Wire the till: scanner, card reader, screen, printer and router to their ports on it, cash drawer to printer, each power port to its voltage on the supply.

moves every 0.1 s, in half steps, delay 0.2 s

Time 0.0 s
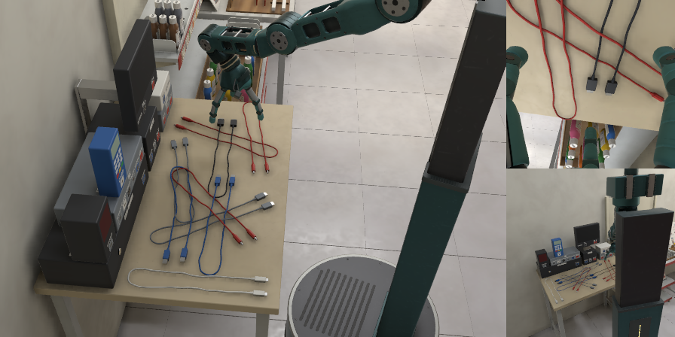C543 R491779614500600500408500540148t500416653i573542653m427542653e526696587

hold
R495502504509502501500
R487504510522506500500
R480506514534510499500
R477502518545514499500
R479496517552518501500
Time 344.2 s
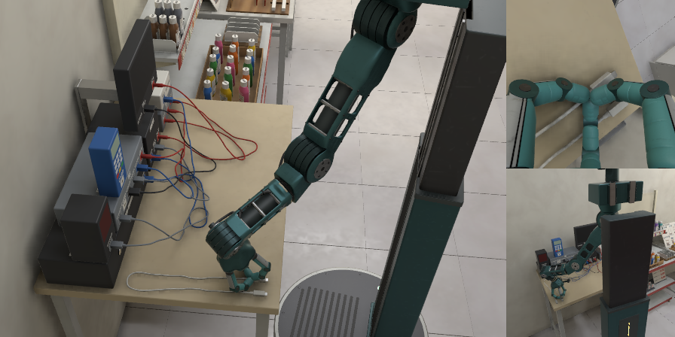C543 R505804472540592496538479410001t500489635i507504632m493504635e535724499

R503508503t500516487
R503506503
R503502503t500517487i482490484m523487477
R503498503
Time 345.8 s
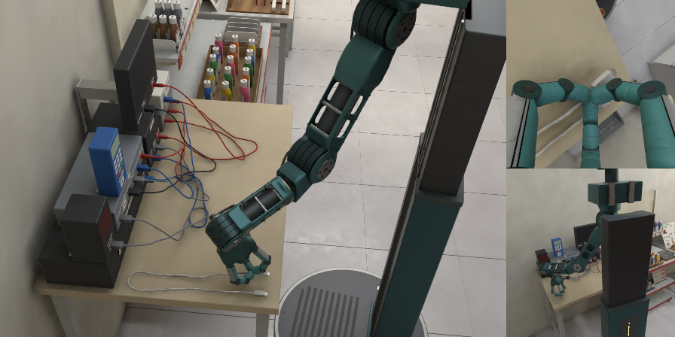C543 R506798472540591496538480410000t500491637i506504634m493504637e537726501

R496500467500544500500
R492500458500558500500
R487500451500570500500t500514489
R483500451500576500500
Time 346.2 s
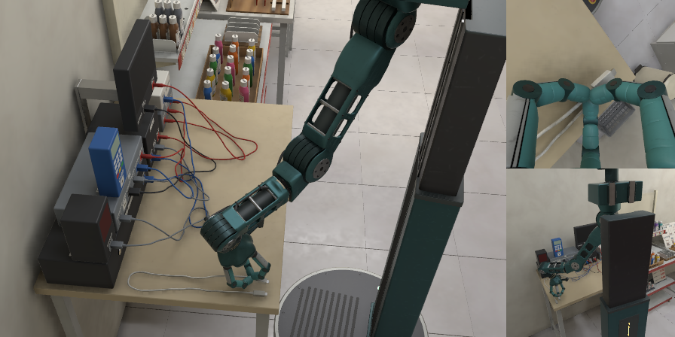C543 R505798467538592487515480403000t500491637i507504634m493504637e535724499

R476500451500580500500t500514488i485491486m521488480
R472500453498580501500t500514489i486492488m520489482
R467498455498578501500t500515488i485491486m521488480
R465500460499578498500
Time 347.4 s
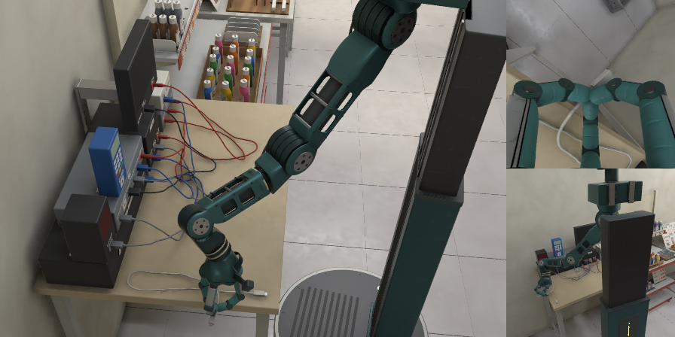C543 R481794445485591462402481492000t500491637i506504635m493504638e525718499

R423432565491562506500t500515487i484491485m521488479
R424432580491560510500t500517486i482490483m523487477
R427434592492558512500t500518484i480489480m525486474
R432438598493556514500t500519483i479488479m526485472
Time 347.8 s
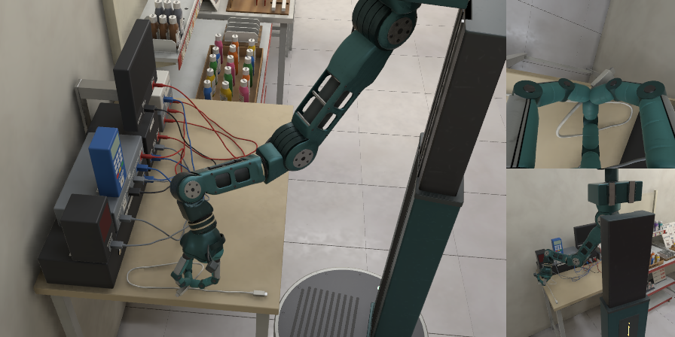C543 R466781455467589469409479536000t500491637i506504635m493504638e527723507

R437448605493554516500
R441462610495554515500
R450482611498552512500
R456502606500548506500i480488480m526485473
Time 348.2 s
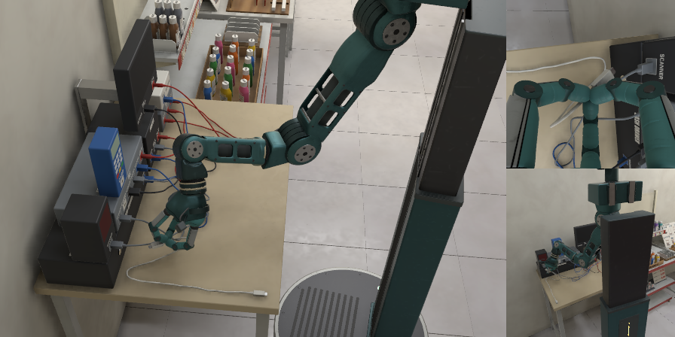C543 R452769477449584481433474569000t500491637i506504635m493504638e531728517

R463520597503542501500t500517485i482489482m524486476
R469532584504536499500t500515488i485491486m521488480
R473540567505528496500
R472534548505520496500
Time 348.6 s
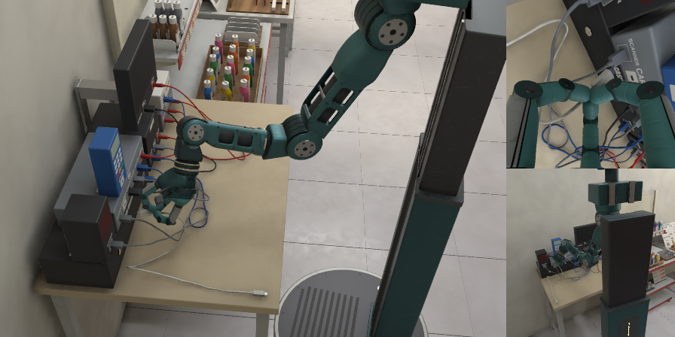C543 R443770499443582499459473587000t500491638i506504635m493504638e533730524

R465518527503510497500t500516487i483490485m522487479
R467504509
R481500501t500515488i484491486m521488480
Rt500515487
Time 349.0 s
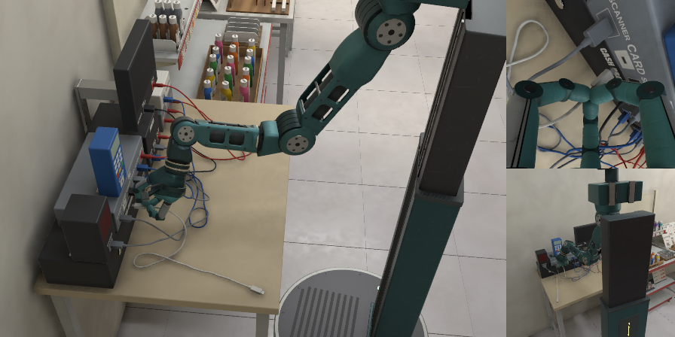C543 R437775508446584508469472591000t500491638i506504635m493504639e529728526

hold
hold
hold
R495498498502508499500
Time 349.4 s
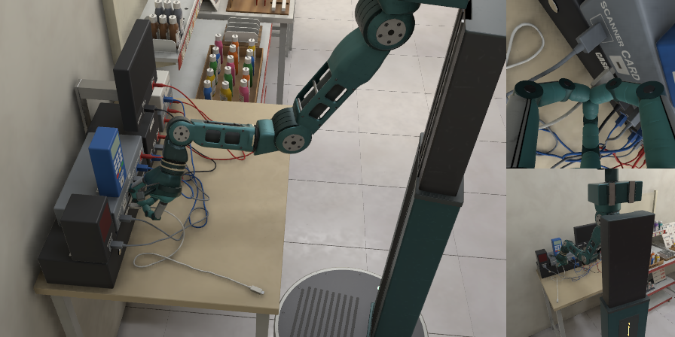C543 R435775508446583508469471591000t500491638i506504636m493504639e527726526

R490496496505514496500
R488496496
R491498499
R494500500
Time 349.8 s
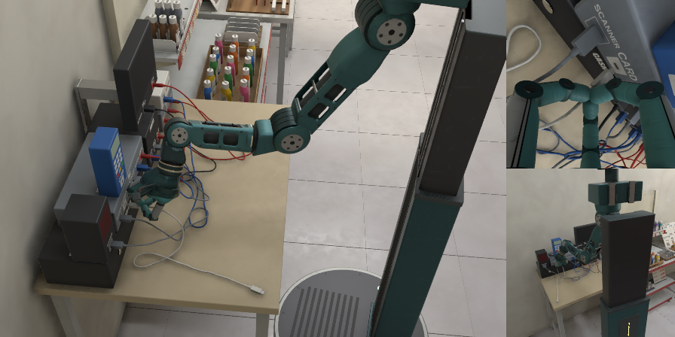C543 R434775507448584513474470592000t500491638i506504636m493504639e526726525

R494498500
R492498501t500516486i483490484m522487478
R490498502t500518484i481489481m524486475
R490500502t500519483i479488479m526485472
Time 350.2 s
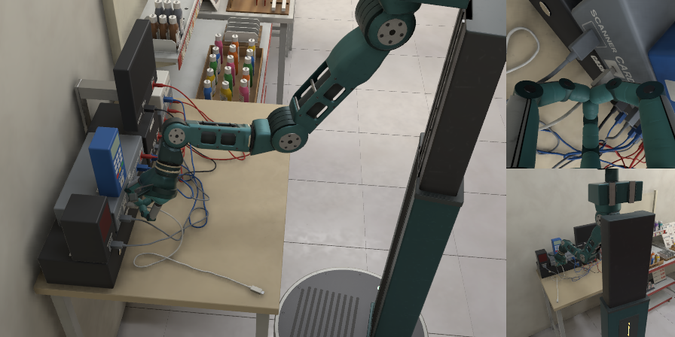C543 R433775507448584513474470592000t500491638i506504636m493504639e524725524

Rt500520482i479488478m527485471
hold
hold
R492498501501498508500
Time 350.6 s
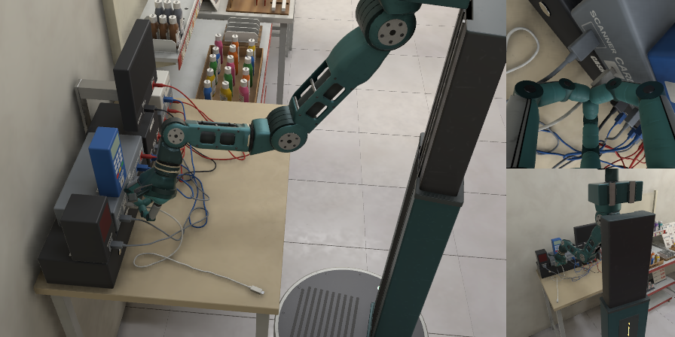C543 R433775507448584513474470592000t500491638i506504635m493504639e523724524

R492496501502494516500
R494496500502492521500
R494494500502492521500
R492494501502492521500
R492494501502492521500
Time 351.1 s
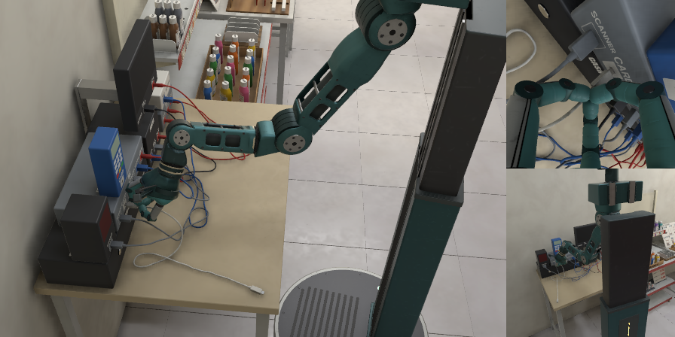C543 R433775507441580512474467591000t500492638i506504636m493504639e527727525

R492496501502492521500
R492496501502494521500i479488477
R490496502501496514500
R487496501
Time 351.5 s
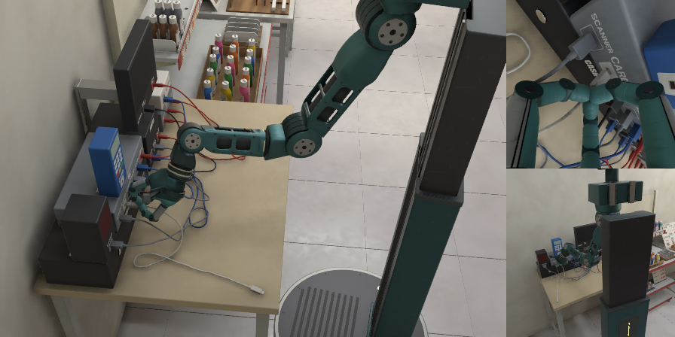C543 R433774507431571510474462589000t500492638i506504636m493504639e533730526

R484496502
R479496502
R475494503
R471494503
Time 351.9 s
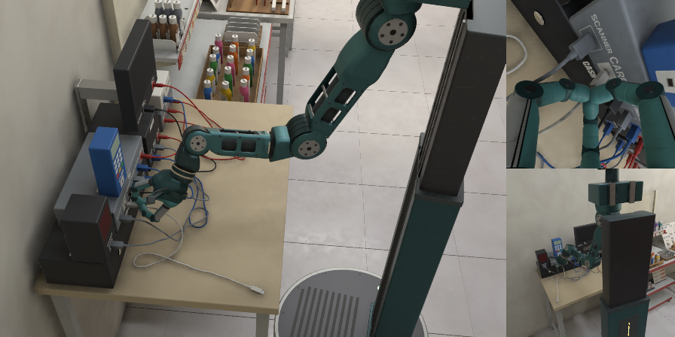C543 R433774507427568509474460588000t500492638i506504636m493504639e535731526

R469494504
R467494504
R465494505
R465494503
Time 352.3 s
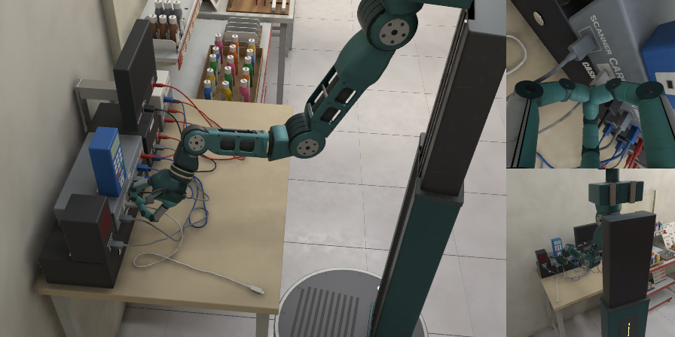C543 R433774507427568509473461588000t500492638i506504636m493504638e534730526

hold
R468496502
R481500501
R491498499
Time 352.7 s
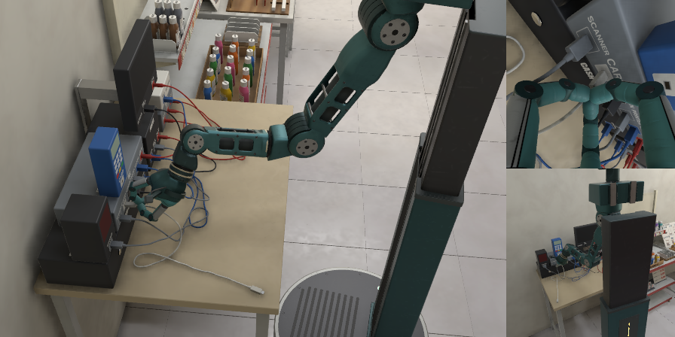C543 R432774507427568509474460588000t500491638i506504635m493504638e533730526

R496500500
R500500500
hold
R497500499
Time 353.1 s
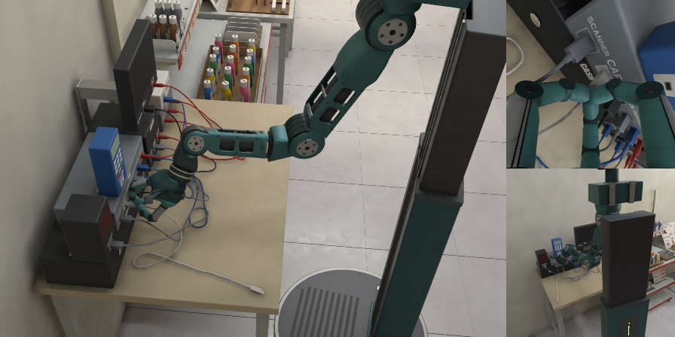C543 R432774507426567509474460588000t500492638i506504636m493504639e535731526

Rt500519484i480489480m525485474
Rt500517486i482490483m524486477
Rt500519484i480489480m525485474
Rt500520481i478488476m527484470
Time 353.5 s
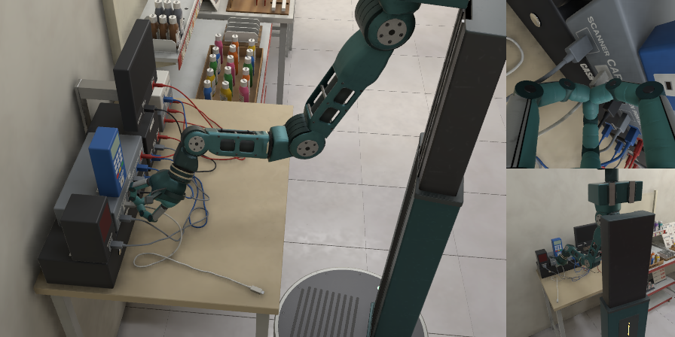C543 R432774507426567509475460588000t500492638i506504636m493504639e535731526

Rt500520482i479488477m527484471
Rt500514487i485491484m520488479
R500500500t500501495i498499495m505497492
Rt500491499i509505500m493504497
Rt500489499i510506501m491505498
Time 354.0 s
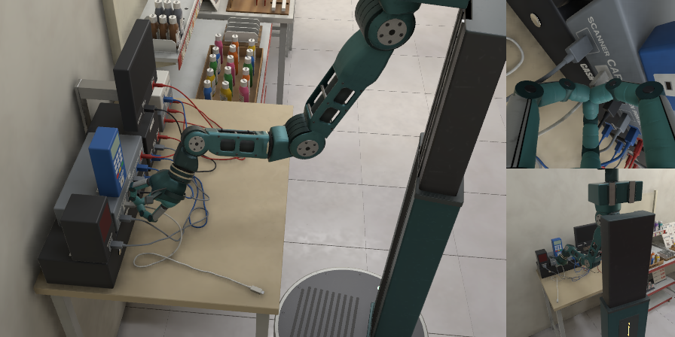C543 R432774507426567509475460588000t500492638i506504636m493504639e535731526

Rt500490500m490506499
Rt500496500m495503501
Rt500500501
Rt500501500
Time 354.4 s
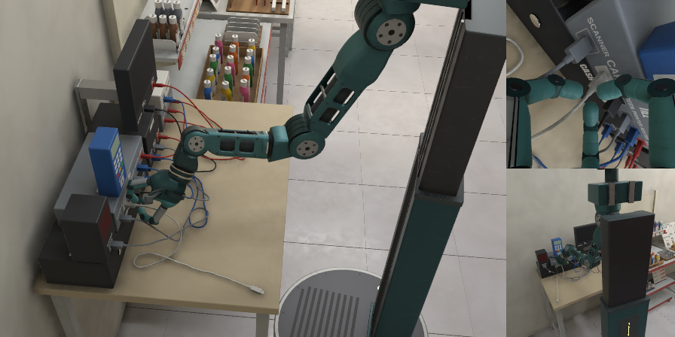C543 R432774507426567509474460588020t500481636i515509636m484509636e535731526

hold
R502500499
R504498500
R506498500
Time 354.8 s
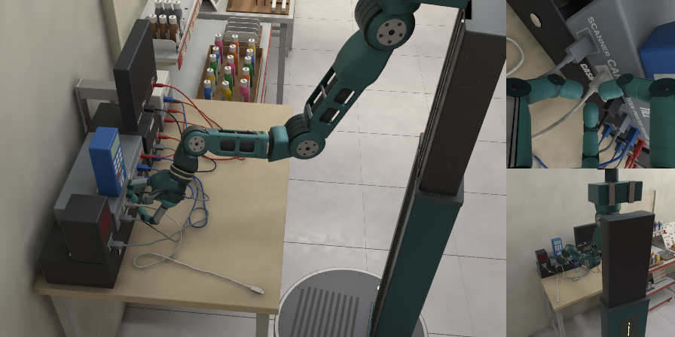C543 R432774507426567509474460588021t500481636i516509637m483510636e535731526

R506494500m501500500
R508488499
R518476497
R530468499503498501500t500502500i498499500m502499500
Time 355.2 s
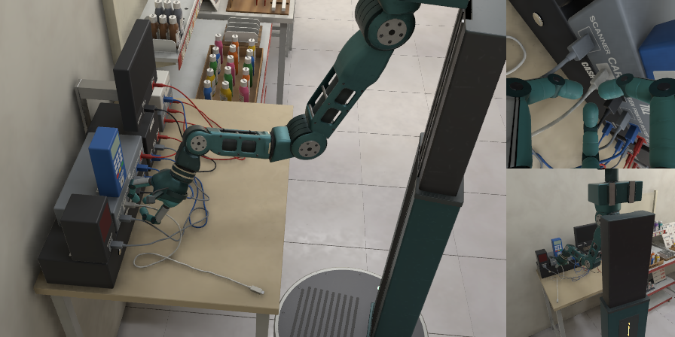C543 R433773507426567509474460588021t500481636i516509637m484509636e536731526

R543468517510490503500t500503498i495497497m504497497
R554474539519482505500t500501500i499499500m501499500
R561488562531474507500t500503498i495497497m505497497
R568502578539466506500t500500501i501501501m499501501
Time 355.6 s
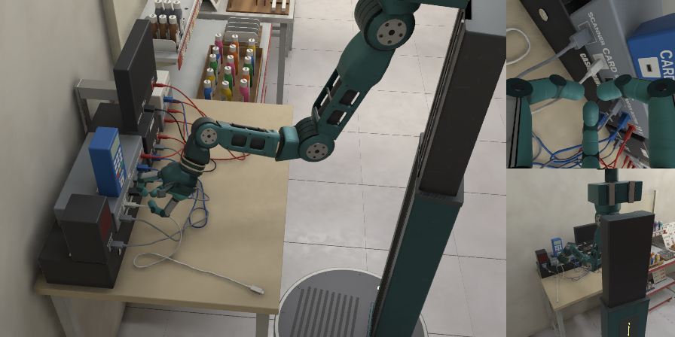C543 R440767509425566508471456585015t500483635i513508635m486508635e541734526

R572514594546462501500
R577524605548460496500
R580532612546460490500
R580540619544462487500
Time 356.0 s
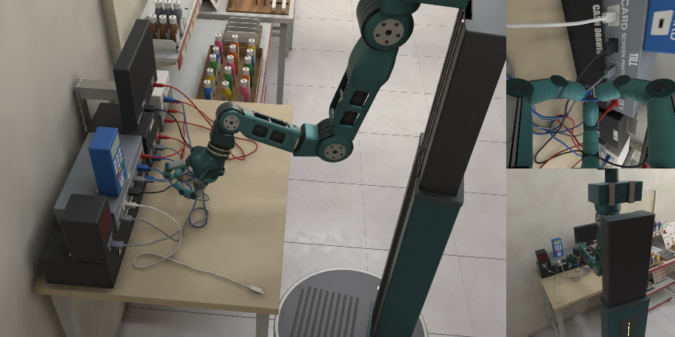C543 R454768526421561507454434560015t500484636i514508636m486508636e554737530

R579544621541464479500
R576546620535466475500
R575548623529466469500
R575550623523466467500
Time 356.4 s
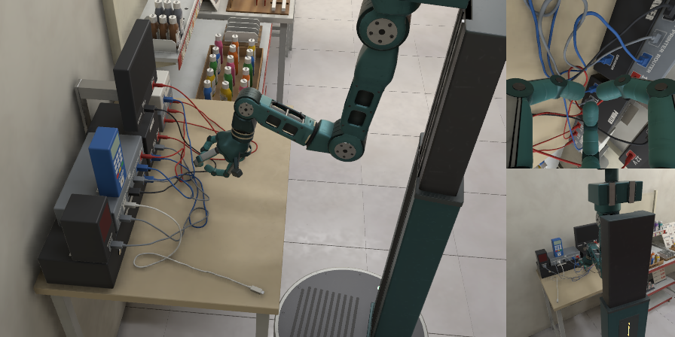C543 R471776549427568505435428524016t500484636i514508636m486508636e563739532

R575546623516468465500
R575546623509468462500
R578542620501466461500
R583536615495466461500
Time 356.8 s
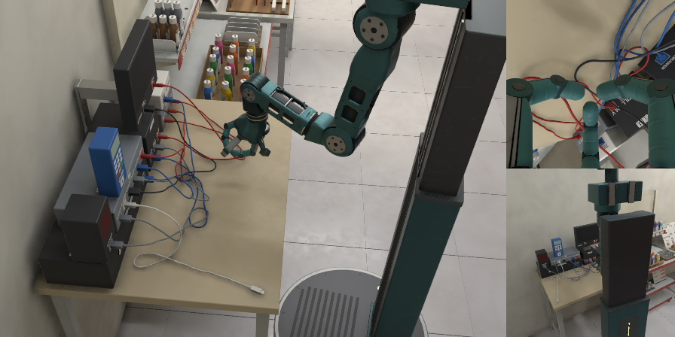C543 R488786574443582499418443497016t500484636i514508636m486508636e561738537

R586526608487468462500
R586516597481470463500
R585508582476474467500
R580502569475480471500
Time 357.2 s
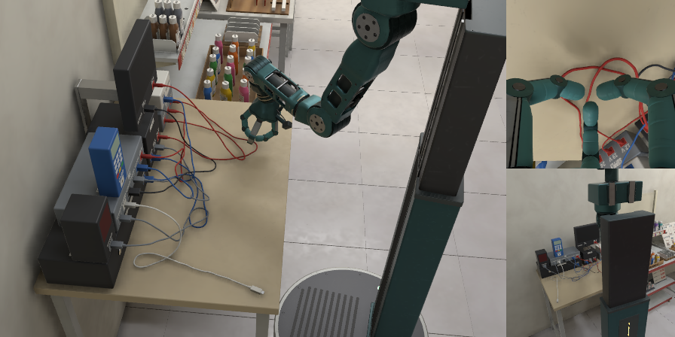C543 R506793595469593482409465479016t500484636i514508636m486508636e553735550

R568498552480484476500
R554496537484488483500
R529498519490492491500
R511498506
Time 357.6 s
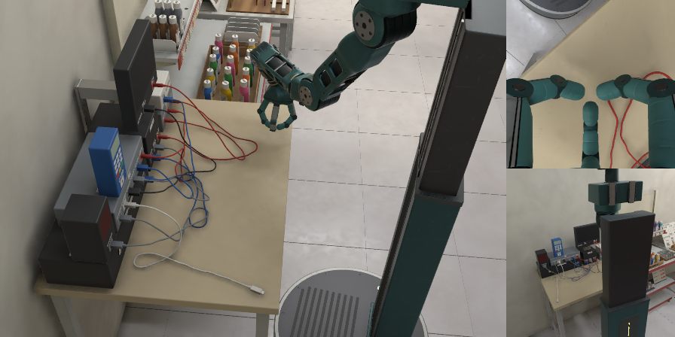C543 R522793607490592463407478471016t500484636i514508636m486508636e547727567

hold
R500500500
hold
hold
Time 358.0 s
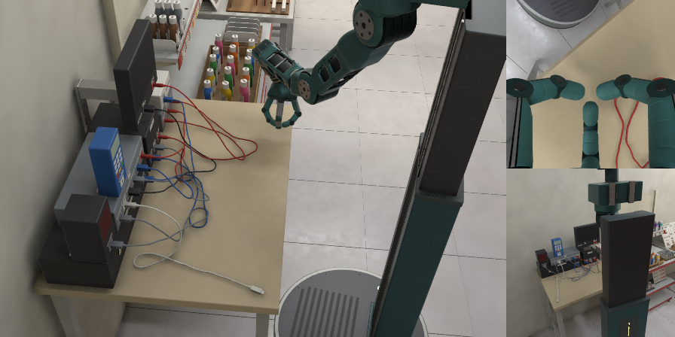C543 R525793609493591460407479469016t500484636i514508636m486508636e547725571

hold
B499500506
B496500516
B493500529
R499500498 B490500540
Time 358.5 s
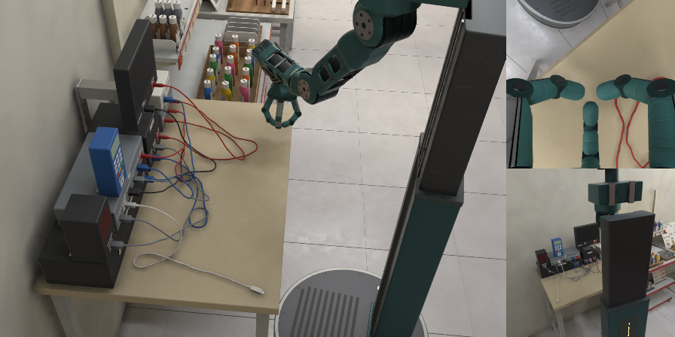C543 R525793609493591460407479469016t500484636i514508636m486508636e546725571

B488499551
R499498498 B486499561
B484499569
R499500498 B482499573
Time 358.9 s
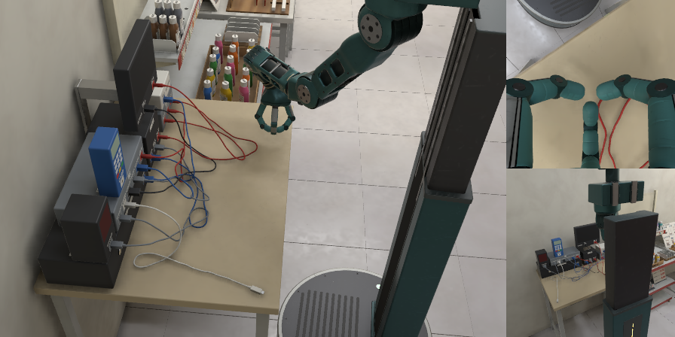C543 R520793600497591459411479460016t500484636i514508636m486508636e545724565

B481499578
B481498582
B480498584
B480498583
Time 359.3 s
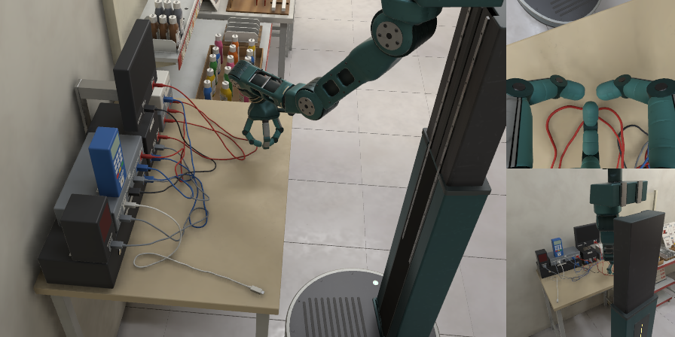C543 R512793583506591460421479442016t500484636i514508636m486508636e545725554

B481499578
B482499574
R500500500 B484499569
B485499563
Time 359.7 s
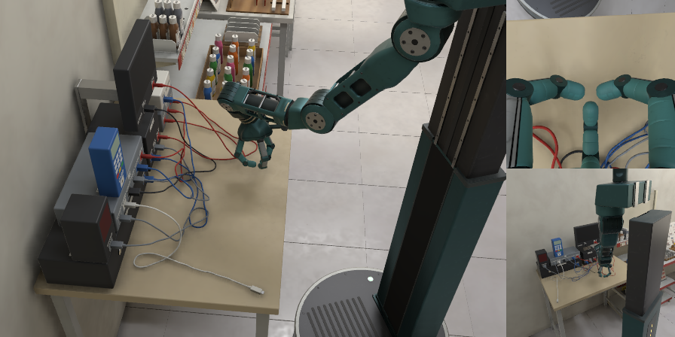C543 R509793561515591462437479425016t500484636i514508636m486508636e548725541

R500500500 B488499553
B490499542
B493499531
R499500503 B495499519
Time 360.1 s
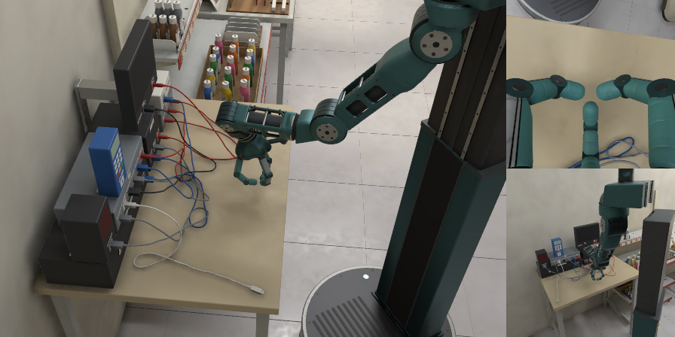C543 R510793545522591466452479415016t500484636i514508636m486508636e552725532

B499500509
R499500503 B503500509
B509500522
B515500539
